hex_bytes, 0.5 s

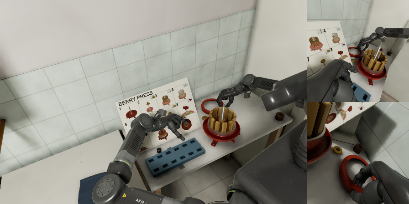R 339 858 978, -11 99 3, -95 -12 30, 12, tips 15 33 124, 24 60 125, 7 59 125, -10 41 57, -22 41 52. L 67 711 666, 72 67 -19, -26 0 -97, 59, tips 15 3 124, 15 -97 126, 7 -44 74, -10 -40 66, -21 -39 60. Base. Camera 883, -7 62 78, 99 10 0

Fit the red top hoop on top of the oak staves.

805821695800800800FFF8008008008008008008008008007F981F7EF7FC80B7EE800800800800800800639800800800800800800800800800800800800800800800800800800
